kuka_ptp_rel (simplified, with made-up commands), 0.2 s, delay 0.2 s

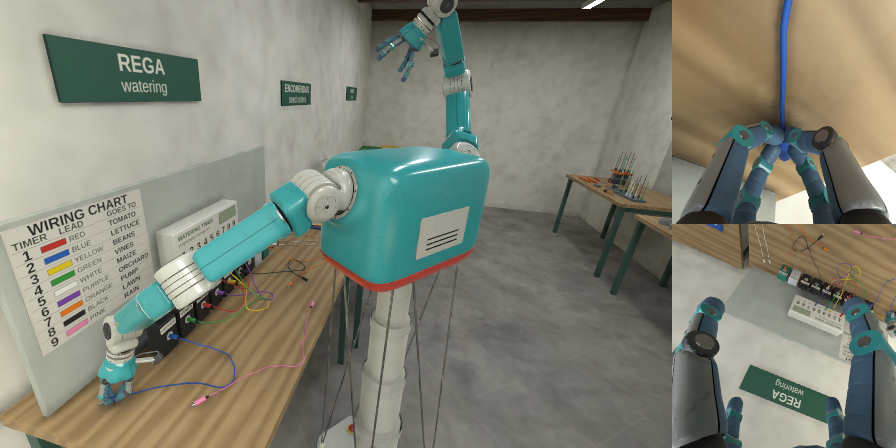R joints 132 64 -41 91 114 -116 -26, 286 -184 875, 57 28 -77, -26 95 15, 126, tips 0 -73 123, 72 0 123, 0 72 123, -72 0 123. L joints 10 62 -42 48 72 -42 21, 281 717 14, 5 23 -97, -81 -56 -18, 8, tips 0 8 122, 9 0 120, 0 -13 124, -14 0 123. Torso joints 666. Base. Camera -561 677 777, 73 -58 -36, -60 -80 5

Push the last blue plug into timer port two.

R: PTP_REL {A1 -0.03, A2 0.14, A3 0.07, A4 0.08, A5 0.08, A6 -0.02, A7 0.00}
L: PTP_REL {A1 -0.81, A2 1.99, A3 0.03, A4 3.82, A5 -0.88, A6 -0.93, A7 2.79}
L: GRIP(0.0)
